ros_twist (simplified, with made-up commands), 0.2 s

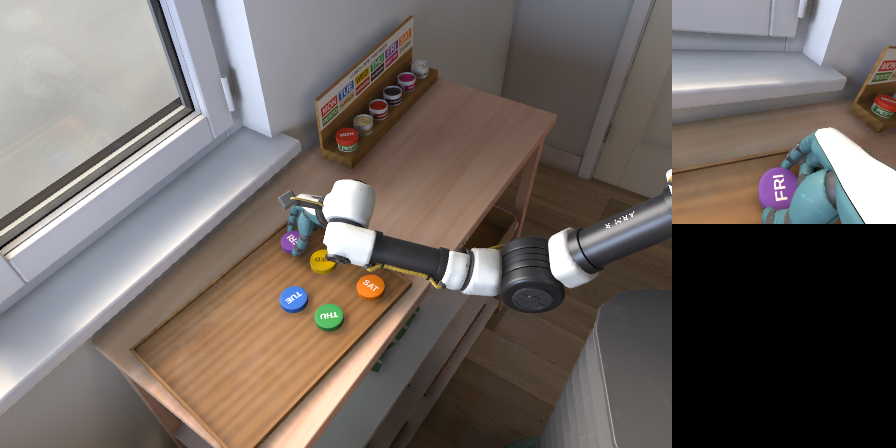R 669 -307 33, 42 18 -89, 38 -92 0, 30, tips 15 15 125, 15 76 126, 6 44 68, -10 40 60, -21 39 54. Base. Camera 403 375 848, 17 -66 -74, -98 -16 -8

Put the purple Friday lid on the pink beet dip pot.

twist: {linear: {x: -0.045, y: -0.084, z: 0.126}, angular: {x: 0.00, y: -0.01, z: -0.17}}
gripper: {position: 0.015}
thumb: {thumb_x: 0.000, thumb_y: 0.000, thumb_z: 0.000}
index: {index_x: 0.000, index_y: 0.000, index_z: 0.000}
middle: {middle_x: 0.000, middle_y: 0.000, middle_z: -0.005}
ring: {ring_x: 0.000, ring_y: 0.000, ring_z: 0.000}
little: {little_x: -0.002, little_y: 0.006, little_z: -0.007}
cmd_vel: {linear: {x: 0.000, y: 0.000}, angular: {z: 0.00}}
